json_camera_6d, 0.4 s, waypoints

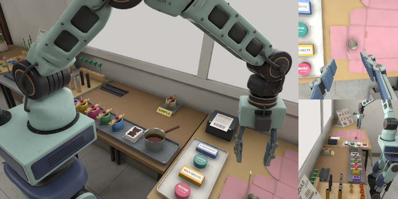R 298 163 582, 13 87 47, 95 4 -32, 60. Base. Camera 634, 3 -86 -52
{"arm": {"position": [0.298, 0.163, 0.582], "rotation": [0.300, -0.489, 0.819, 0.946, 0.040, -0.323], "gripper": 0.060}, "base": [0.000, 0.000, 0.000]}

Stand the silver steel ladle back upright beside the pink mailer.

{"done": true}
